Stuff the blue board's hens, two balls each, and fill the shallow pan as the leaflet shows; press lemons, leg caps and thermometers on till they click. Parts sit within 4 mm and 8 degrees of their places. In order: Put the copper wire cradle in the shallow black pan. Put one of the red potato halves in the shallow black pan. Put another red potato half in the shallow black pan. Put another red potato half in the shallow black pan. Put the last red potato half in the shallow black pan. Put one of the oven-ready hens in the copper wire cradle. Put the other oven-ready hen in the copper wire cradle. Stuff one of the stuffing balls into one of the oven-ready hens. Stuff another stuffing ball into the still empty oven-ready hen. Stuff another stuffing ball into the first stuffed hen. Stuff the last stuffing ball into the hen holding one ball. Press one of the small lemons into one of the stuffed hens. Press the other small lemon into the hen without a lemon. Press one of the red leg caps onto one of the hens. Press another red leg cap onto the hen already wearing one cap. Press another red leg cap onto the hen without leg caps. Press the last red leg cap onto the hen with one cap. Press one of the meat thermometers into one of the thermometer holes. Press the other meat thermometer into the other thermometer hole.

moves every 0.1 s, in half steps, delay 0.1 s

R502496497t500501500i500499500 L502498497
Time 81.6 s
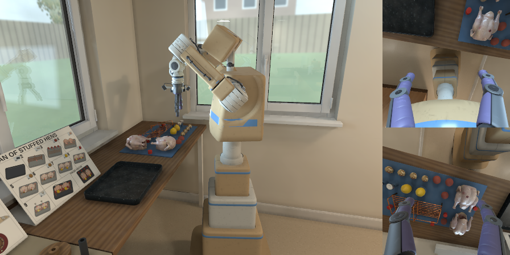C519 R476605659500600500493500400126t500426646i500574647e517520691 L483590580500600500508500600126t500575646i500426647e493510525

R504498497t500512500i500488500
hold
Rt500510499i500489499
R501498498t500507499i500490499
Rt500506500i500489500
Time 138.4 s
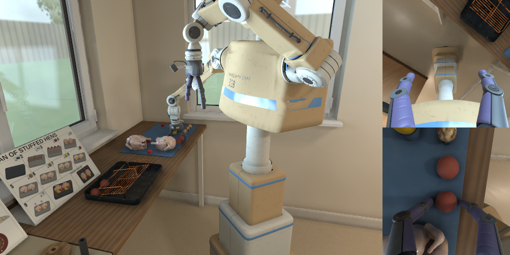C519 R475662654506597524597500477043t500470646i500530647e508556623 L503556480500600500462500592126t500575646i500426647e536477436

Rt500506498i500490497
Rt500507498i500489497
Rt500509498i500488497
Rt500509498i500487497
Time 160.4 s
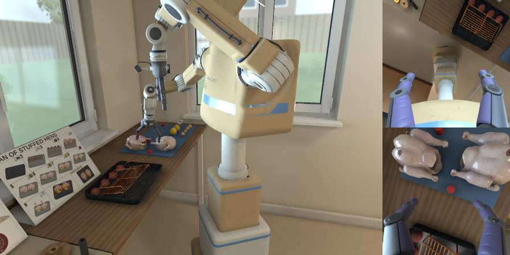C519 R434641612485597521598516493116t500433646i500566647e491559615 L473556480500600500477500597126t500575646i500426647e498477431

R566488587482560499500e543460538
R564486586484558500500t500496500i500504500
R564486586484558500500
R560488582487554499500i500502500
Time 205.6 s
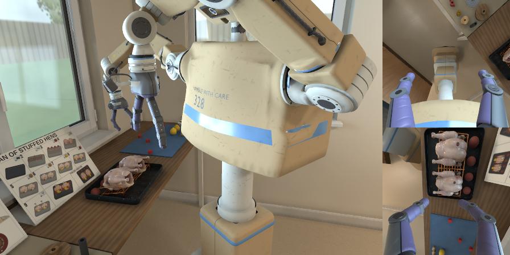C519 R416601549515599495404516523056t500459646i500532647e451497539 L474555394500600500445500583126t500575646i500426647e515477357

R502500497t500503499i500494499
Rt500512497i500480494
Rt500504499i500496499
Rt500513498i500488497
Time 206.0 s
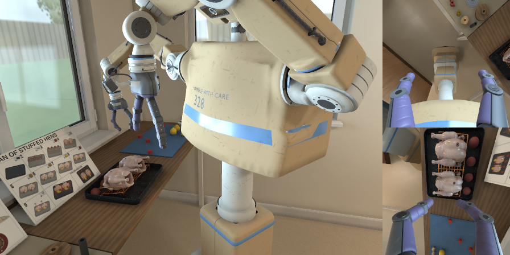C519 R416602549515599495404516523034t500470645i500520644e451498539 L474555394500600500445500583126t500575646i500426647e515477357

Rt500499502i500511503
R503496499500498500500
R499496497499494502500
R498498495499486502500t500498500
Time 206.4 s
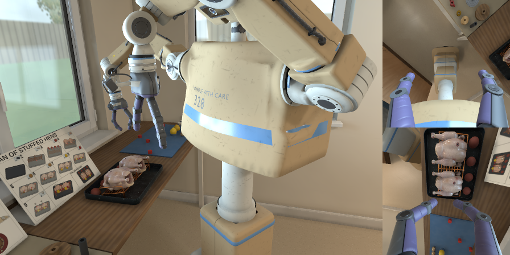C519 R416602549515599495404516522039t500471646i500526646e451498539 L474555394500600500445500583126t500575646i500426647e515477357

R496500491500476504500
R491502488499468506500
R485502485496462507500
R482502483496454507500e492510498
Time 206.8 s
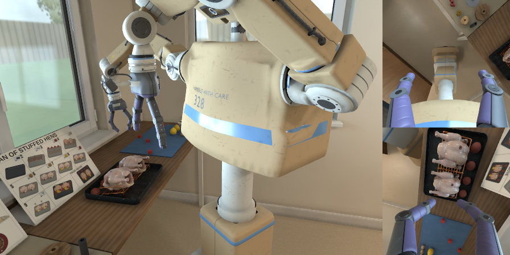C519 R413603547513599497401513502042t500470646i500529647e449497537 L474555394500600500445500583126t500575646i500426647e515477357

R478504481497446510500e493514501
R478504478499440511500e492510498
R475504475499434511500e491508495
R470502472498428512500e489510496
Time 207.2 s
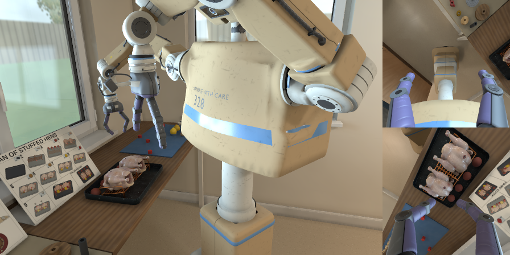C519 R408604543507600499408506461042t500470646i500529647e448499537 L474555395500600500445500583126t500575646i500426647e515477357

R469502469499422513500e489510496
R466502467503416515500e489512496
R465502464504414514500e489516496
R462498461506408515500e489514496
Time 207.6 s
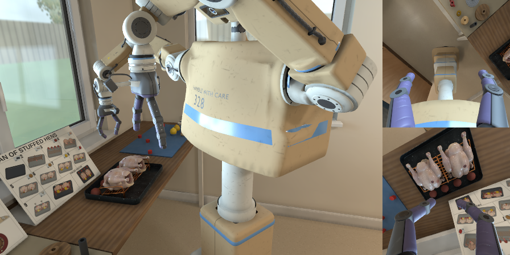C519 R399606536497600501447499415042t500470646i500529647e446501536 L474556394500600500445500583126t500575646i500426647e515477357

R462496458509406517500e490514497
R461496455511404518500e490510494
R462494454513404518500e490512494
R460488453517402519500e492514498
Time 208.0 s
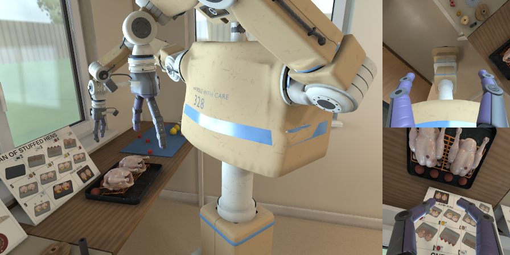C519 R389606527484599501516504401042t500470646i500529647e444503535 L474555394500600500445500583126t500575646i500426647e515477357

R458486452521400521500e492514498
R461484451522402522500e492512498
R462482449527402522500e494514499
R464478450530404524500e494514499
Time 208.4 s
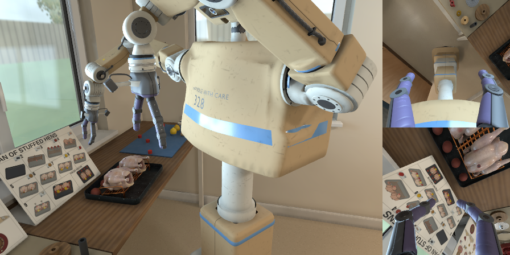C519 R379603516469595499577524441042t500470646i500529647e443505535 L474555394500600500445500583126t500575646i500426647e515477357

R465476453533408523500e493512496
R465472453535410524500e491512495
R470470456536416525500e496512500
R471466458538420526500e496512500
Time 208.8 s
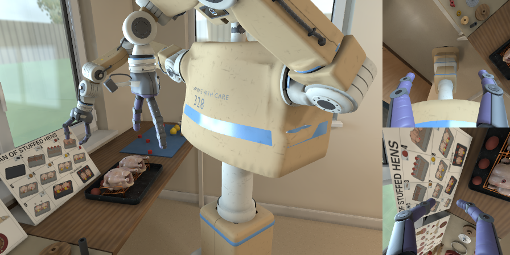C519 R370598505455589497588546510042t500470646i500529647e442507534 L474555394500600500445500583126t500575646i500426647e515477357

R474466460539426524500e497512501
R477466464539432524500e497512501
R478466465541436525500e495508497
R481466469539442524500e495508497
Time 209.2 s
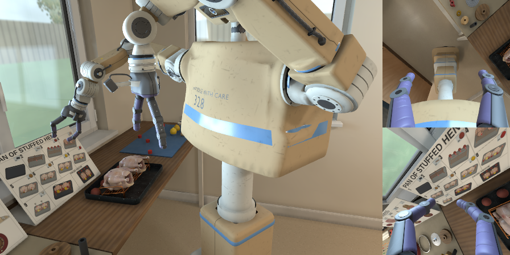C519 R363592497442581494558547566042t500470646i500529647e441509534 L474555394500600500445500583126t500575646i500426647e515477357

R482464471540446522500e495508497
R484466475537452520500e495508497
R487468479535458519500e497506498
R490470481533464519500e498506499
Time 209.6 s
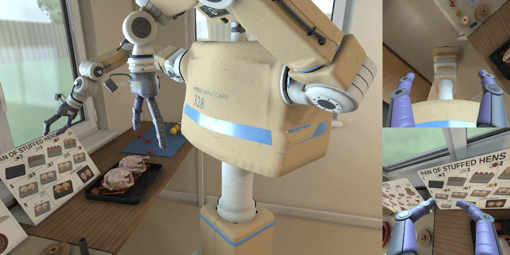C519 R359586491433574492524532592042t500470646i500529647e441510534 L474555394500600500445500583126t500575646i500426647e515477357

R493472484528470516500e497506498
R493474487524474514500e498504499
R495478488521478512500e497504498
R498482492517484510500e498504499
